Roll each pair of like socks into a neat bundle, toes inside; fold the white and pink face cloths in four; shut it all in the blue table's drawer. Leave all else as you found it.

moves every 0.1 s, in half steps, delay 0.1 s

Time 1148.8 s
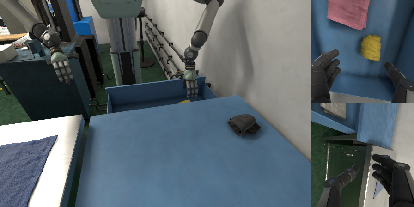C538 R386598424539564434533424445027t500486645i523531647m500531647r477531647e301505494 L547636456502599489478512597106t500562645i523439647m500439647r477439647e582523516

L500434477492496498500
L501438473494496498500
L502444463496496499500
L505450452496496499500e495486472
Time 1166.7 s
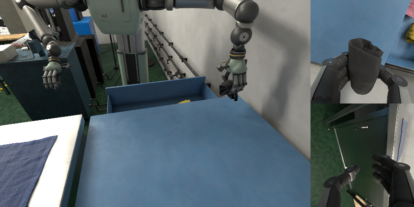C538 R352619443512564425510424436027t500486645i523531647m500531647r477531647e298526539 L585604410505599485469516594027t500527645i523484646m500483647r477485646e586523493

L483512564e506508570
L483512562496498500500e505494564
L485512564496496498500e502484568
L487512564496498498500e499480564
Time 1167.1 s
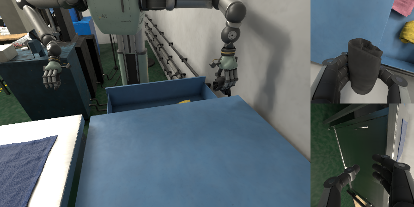C538 R352619442512564425510424436027t500486645i523531647m500531647r477531647e298526539 L582607423507598482467520592027t500527645i523484646m500483647r477485646e587523507

L486520558496498498500e498484559
L486532556494498499500
L486536554494498499500
L488538552494498499500
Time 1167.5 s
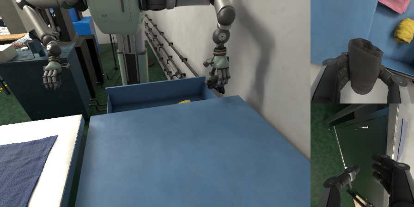C538 R352619442512564424510424436027t500486645i523531647m500531647r477531647e298526539 L579613435509597478466524591027t500527645i523484646m500483647r477485646e586521520

L489544544
L490552533498500500500
L492556523
L496560519
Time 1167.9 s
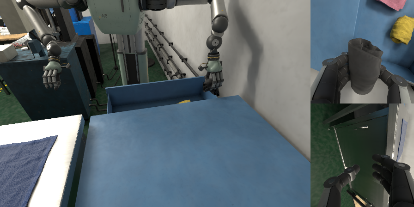C538 R351619443512564424510424436027t500486645i523531647m500531647r477531647e298526539 L577624442509597476466526590027t500527645i523484646m500483647r477485646e585521524

L497562510e504512485
L498562504e505514475
L498562500e504514467
L498562500e506512463
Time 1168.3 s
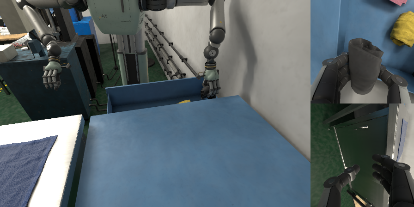C538 R351619443512564425510424436027t500486645i523531647m500531647r477531647e298526539 L576638443509597476466525590027t500527645i523484646m500483647r477485646e586523519

L500560500e508496447
L502560502e504490429
L500562502e504494423
L498558500e500502426
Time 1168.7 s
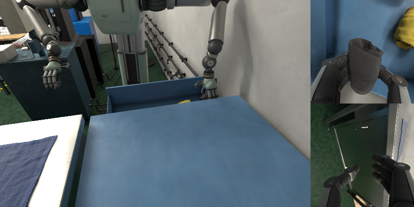C538 R351619443512564425510424436027t500486645i523531647m500531647r477531647e298526539 L576652443509597476466525590027t500527645i523484646m500483647r477485646e587523504

L498534500
L498510502
hold
hold
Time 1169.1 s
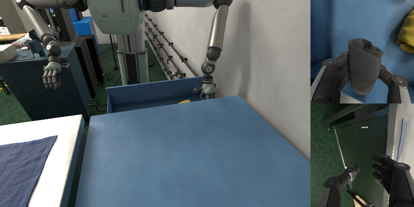C538 R352619442512564424510424436027t500486645i523531647m500531647r477531647e298526539 L576657443509597476466526590027t500527645i523484646m500483647r477485646e587523499

L500498502
hold
hold
L500498500
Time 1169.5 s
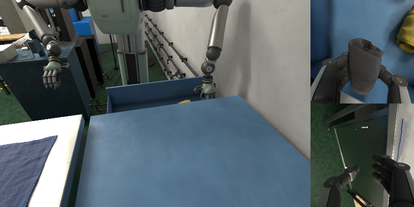C538 R351619442512565425510424436027t500486645i523531647m500531647r477531647e298526539 L576657443509597476466526590027t500527645i523484646m500483647r477485646e587523499

hold
hold
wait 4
L498512502502500500500
L498526500504500502500
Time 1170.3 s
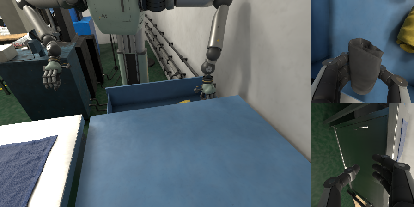C538 R351619443512564424510424436027t500486645i523531647m500531647r477531647e298526539 L576658443509597477466525590027t500527645i523484646m500483647r477485646e587524497

L500532500506500501500
L500532500506500503500
L498532504511500505500
L497532510513500505500
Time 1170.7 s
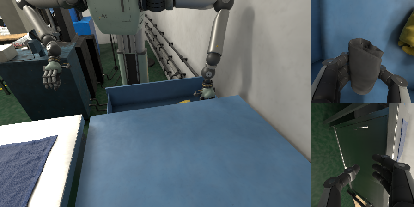C538 R352619442512564424510424436027t500486645i523531647m500531647r477531647e298526539 L576666443506598482465519592027t500527645i523484646m500483647r477485646e585527488

L497530510515500504500
L497530510515500504500e488520467
L497528512515500504500e489522473
L498526514513500505500e489524475
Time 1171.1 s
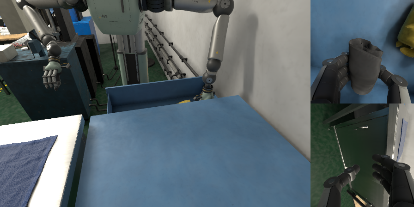C538 R351620442512565425510424436027t500486645i523531647m500531647r477531647e298526539 L575672445503600493465508593027t500527645i523484646m500483647r477485646e583531481

L497516510508500503500e492514483
hold
hold
hold
hold
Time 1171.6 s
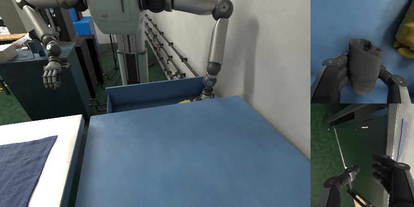C538 R352619443512564425510424436027t500486645i523531647m500531647r477531647e298526539 L575675446502600497465504593027t500527645i523484646m500483647r477485646e582533479

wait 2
Lt500503501i500495501m500497501r500495501
Lt500516502i500479502m500481502r500479503
Lt500528501i500464501m500467501r500463501
Lt500529500m500464499r500467501
Lt500522498i500475498m500475498r500476498
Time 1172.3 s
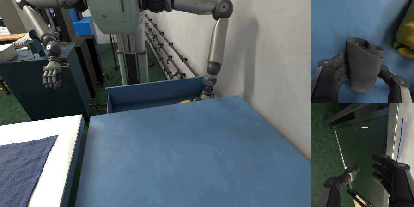C538 R351619442512564424510424436027t500486645i523531647m500531647r477531647e298526539 L575675446502600497465504593064t500543647i523461649m500462649r477461649e582533479

Lt500512498m500486498r500486498
hold
Lr500496499
hold
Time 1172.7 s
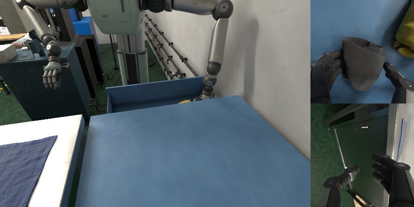C538 R351619442512564424510424436027t500486645i523531647m500531647r477531647e298526539 L575675446502600497465504593098t500558645i523443647m500443647r477443647e582533479

hold
hold
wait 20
L500476502496500500500
L498452502492500499500
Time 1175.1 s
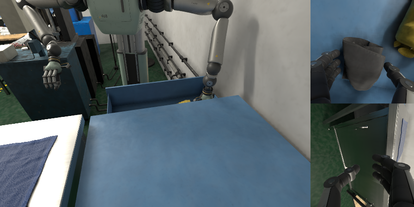C538 R351619442512564425510424436027t500486645i523531647m500531647r477531647e298526539 L575674446502600497465504593100t500559645i523443647m500442647r477442647e583532480

L496440504487500495500
L495440509483500494500
L491444511483500494500
L488446515487502495500
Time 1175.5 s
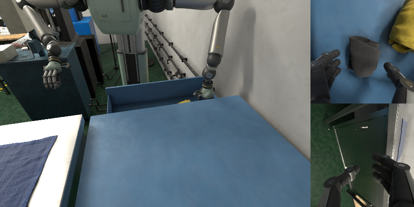C538 R352619443512564424510424436027t500486645i523531647m500531647r477531647e298526539 L575662447505599486465515592100t500559645i523443647m500442647r477442647e586523493

L484448518492502497500
L482450522492502497500
L483450524492504497500e501470560
L480450522494504499500
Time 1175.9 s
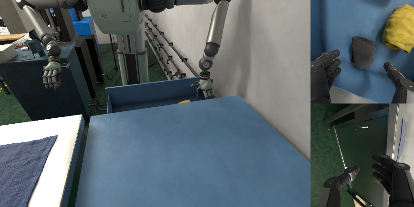C538 R351619442512564425510424436027t500486645i523531647m500531647r477531647e298526539 L571651451508597479467522592100t500559645i523443647m500442647r477442647e587516505

L474452521494504499500
L468454518494504499500
L464456516494504499500
L466458516494504499500
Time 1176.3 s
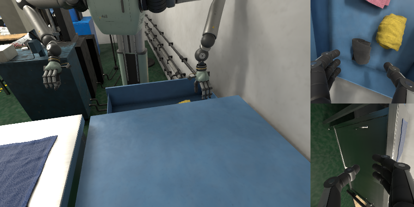C538 R351619443512564424510424436027t500486645i523531647m500531647r477531647e298526539 L565640455508596474470527592100t500559645i523443647m500442647r477442647e586510514

L466456516494502499500
L464456518494502499500
L464458518494504497500e491484541
L468460516494504497500e490484539
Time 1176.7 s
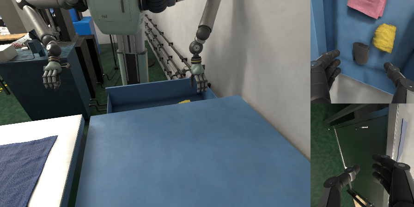C538 R351619442512564424510424436027t500486645i523531647m500531647r477531647e298526539 L558631458509595470473532591100t500559645i523443647m500442647r477442647e584506522

L481476510e494488519
L494492505498500500500
hold
hold
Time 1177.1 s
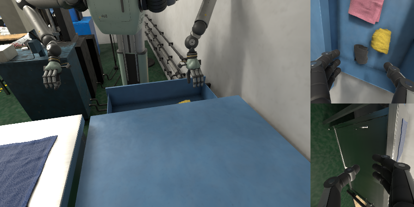C538 R351619443512564424510424436027t500486645i523531647m500531647r477531647e298526539 L554627460510594467474534590100t500559645i523443647m500442647r477442647e583504525

hold
R498494502
R498488502e500488500 L500500500e503496492
R500480502e500480498 L500502500e506492483
